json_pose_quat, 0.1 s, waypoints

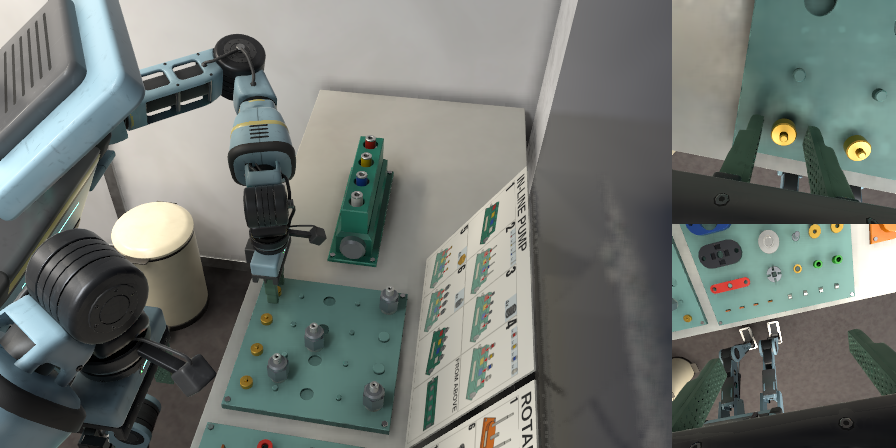R 423 -280 378, 0 0 -100, 0 -100 0, 110. L 414 217 17, 1 0 -100, 0 -100 0, 37. Base. Camera 675 -589 982, -13 71 -69, 99 17 -1
{"right": {"position": [0.423, -0.280, 0.378], "rotation": [0.002, 1.000, -0.001, 0.001], "gripper": 0.110}, "left": {"position": [0.414, 0.217, 0.017], "rotation": [0.001, 1.000, 0.001, 0.003], "gripper": 0.037}, "base": [0.000, 0.000, 0.000]}

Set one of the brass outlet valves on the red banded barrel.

{"right": {"rotation": [-0.001, 1.000, -0.001, 0.000]}, "left": {"position": [0.415, 0.217, 0.015], "rotation": [0.001, 1.000, 0.001, 0.005]}}
